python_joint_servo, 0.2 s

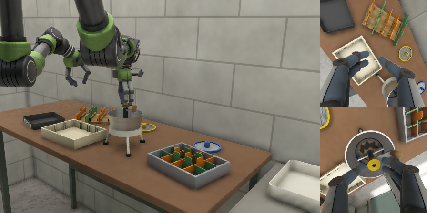R joints -47 34 61 17 -69 145, 482 245 202, -3 -15 -99, -17 -97 15, 37, tips 0 -27 146, 12 26 146, -12 26 146. L joints 54 -10 121 43 -78 103, 390 505 254, 28 26 -92, 92 -35 18, 22, tips 0 20 145, 12 -19 146, -12 -19 146. Torso joints 834. Base. Camera -127 -809 497, 58 77 -25, 80 -59 3
right.servo_j([-0.828, 0.585, 1.068, 0.303, -1.196, 2.529])
right.gripper.move(0.037)
right.move_thumb(0.000, -0.027, 0.146)
right.move_index(0.012, 0.026, 0.146)
right.move_middle(-0.012, 0.026, 0.146)
left.servo_j([0.945, -0.167, 2.109, 0.754, -1.366, 1.798])
left.gripper.move(0.022)
left.move_thumb(0.000, 0.020, 0.145)
left.move_index(0.012, -0.019, 0.146)
left.move_middle(-0.012, -0.019, 0.146)
torso.move(0.834)
base.move(0.000, 0.000, 0.000)

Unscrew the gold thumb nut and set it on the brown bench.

right.servo_j([-0.828, 0.585, 1.054, 0.306, -1.179, 2.524])
right.move_thumb(0.000, -0.027, 0.145)
right.move_index(0.012, 0.027, 0.146)
right.move_middle(-0.012, 0.027, 0.146)
left.servo_j([0.945, -0.166, 2.108, 0.754, -1.366, 1.798])
left.gripper.move(0.021)
left.move_thumb(0.000, 0.020, 0.146)
left.move_index(0.012, -0.019, 0.147)
left.move_middle(-0.012, -0.019, 0.147)
